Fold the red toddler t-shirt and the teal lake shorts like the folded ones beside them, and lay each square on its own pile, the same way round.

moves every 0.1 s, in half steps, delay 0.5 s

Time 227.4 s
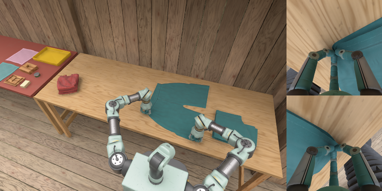C547 R589807416500600499464499407000t500492643i508505643m493501642e633736362 L500806478500600500537500593000t500511644i505496642m495497642e444737436

R496474485507500497500 L494482487505500497500
R494472483 L494480483507500497500
R493472479504500499500 L493480481
R491470478504500499500 L493480479506500499500
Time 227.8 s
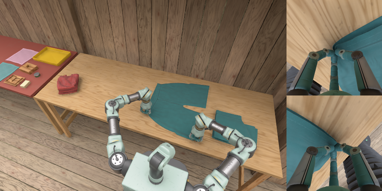C547 R589803416500600499464499407000t500492643i508505643m493501642e633734362 L500804478500600500537500593000t500511644i505496642m495497642e443736436

R493474479506500499500 L491484480504500499500
R493478481504500499500 L493486481504500499500
R496486487
hold
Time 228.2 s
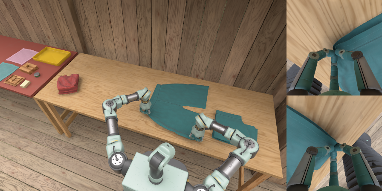C547 R588798414501600503464503407000t500492643i508505643m493501642e634731360 L499801476502600503537496593000t500511644i505496642m495497642e440735435

hold
hold
R501498496
hold
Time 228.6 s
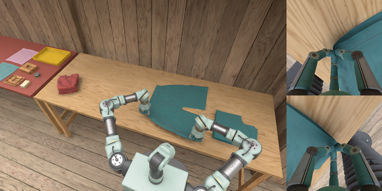C547 R587794410502600506464506407000t500492643i508505643m493501642e636729357 L498799472502600506537493593000t500511644i505496642m495497642e436733434

hold
hold
hold
hold
hold
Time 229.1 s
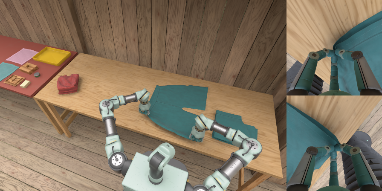C547 R587794410502600505464506407000t500492643i508505643m493501642e636728357 L498799472502600506537493593000t500511644i505496642m495497642e435733434

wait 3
R497494493 L497494492
R496490487 L494494485
R493484481502500498500 L489492476
R492482475 L488490470502500500500
R488478470 L485488463
R486476468 L484488459502500498500
R487474466502502500500 L482490457
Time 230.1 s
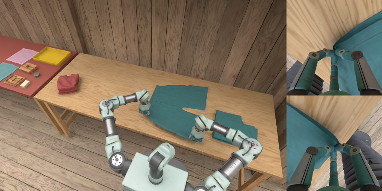C547 R587794410502600505464506407000t500492643i508505643m493501642e636728357 L498798472502600506537493593000t500511644i505496642m495497642e435733434

R487474466 L482490457
R487474466502500498500 L484488457
R487474466 L484488457502500500500
R486472468502500498500 L484490459
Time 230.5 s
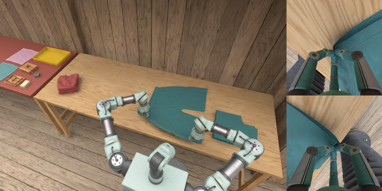C547 R585791405502600506464507407000t500492643i508505643m493501642e636727356 L495797466502600507537492593000t500511644i505496642m495497642e431732432

R486472468 L482490459
R486472468 L484488459
R488474468 L484488459
R488472470502500500500 L484490459502500498500
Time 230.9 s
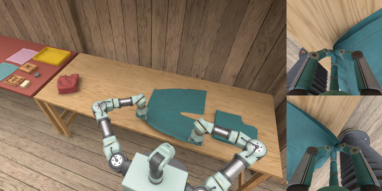C547 R582786399503600508463508407000t500492643i508505643m493501642e637724353 L492796459503600508537492593000t500511644i505496642m495497642e425732430

R488474470 L482492459
R488472470500500500500 L484490459500500500500
R488472470498500500500 L484490459
R490472472496500501500 L486490460498500502500
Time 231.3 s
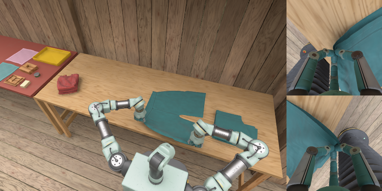C547 R580782394504600509463510407000t500492643i508505643m493501642e638721352 L489794452503600509537491593000t500511644i505496642m495497642e420732427

R490472472496500501500 L484490459496500501500
R490472472496500501500 L483490461
R490472472496500501500 L485490462496500501500
R488472472496500501500 L485490462
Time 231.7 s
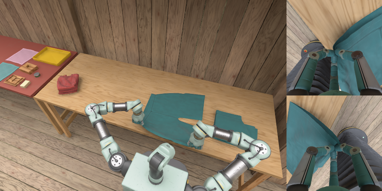C547 R578777389504599510463510407000t500492643i508505643m493501642e638718350 L486793445504599510537490593000t500511644i505496642m495497642e416732425

R490472472496500501500 L485490462498500502500
R490470474496500501500 L485490462498500502500
R490470474495500503500 L483492461
R490470474495500503500 L483492461496500501500
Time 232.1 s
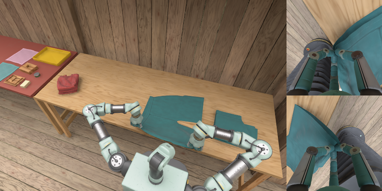C547 R576772384503600507463508407000t500492643i508505643m493501642e637715349 L483792438503600508537492593000t500511644i505496642m495497642e412731423

R492472475496500501500 L485492463496500501500
R493474477496500501500 L489490466
R493476481496500501500 L488492470498500502500
R494480485 L489494476
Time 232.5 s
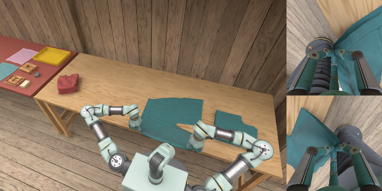C547 R574767379502600505463505407000t500492643i508505643m493501642e637713348 L481790431502600506537493593000t500511644i505496642m495497642e410731421

R496484487 L492496483
R497490492498500500500 L496496487
hold
hold
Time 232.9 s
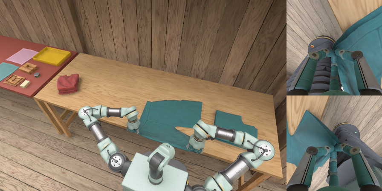C547 R572763375500600502463502407000t500492643i508505643m493501642e636710347 L478789424502600504537495593000t500511644i505496642m495497642e407731419

hold
hold
hold
R499494492 L501496496
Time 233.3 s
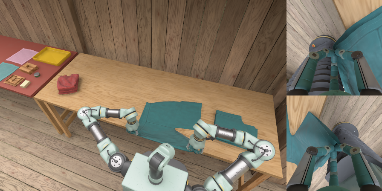C547 R571760374500600500463500407000t500492643i508505643m493501642e636709347 L477789422501600503537496593000t500511644i505496642m495497642e406731418

R498490488498500502500 L499494494
R494488483495500503500 L497494490498498502500
R493486481493500503500 L496492487
R493486481493500503500 L496492487498500502500
R493484479494500501500 L496492487
R493484479494500501500 L496492487498500500500
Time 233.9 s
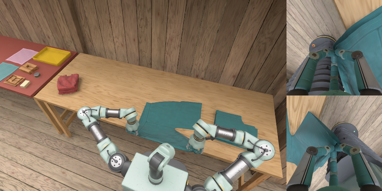C547 R571760373500600500463500407000t500492643i508505643m493501642e636708347 L477789421501600503537496593000t500511644i505496642m495497642e406731418

R493484479492500503500 L496492487
R493484479492500503500 L496492487498500502500e500488498
R493486481493500503500 L496492487498500502500e502488498
R495486481496500501500 L497494490e502494500
